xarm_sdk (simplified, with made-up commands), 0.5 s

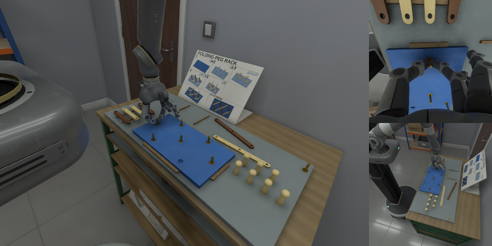R 542 162 61, 10 -2 -99, 97 -20 10, 3, tips 0 -15 176, 30 95 176, 0 11 178, -30 94 176. Base. Camera 67 -306 493, 69 46 -56, 59 -80 6
arm.set_servo_cartesian([541.6, 162.2, 60.8, 174.1, -0.3, 78.2])
arm.set_gripper_position(15)
arm.move_thumb(0.0, -14.6, 175.5)
arm.move_index(30.3, 94.7, 176.1)
arm.move_middle(0.0, 11.4, 177.9)
arm.move_ring(-30.3, 94.2, 175.9)
base.move(0.0, 0.0, 0.0)

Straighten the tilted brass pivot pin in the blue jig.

arm.set_servo_cartesian([541.7, 162.3, 60.9, 174.1, -0.3, 78.2])
arm.set_gripper_position(73)
arm.move_thumb(0.0, -20.1, 175.8)
arm.move_index(30.3, 94.5, 176.2)
arm.move_middle(0.0, 17.4, 178.3)
arm.move_ring(-30.3, 94.4, 175.8)
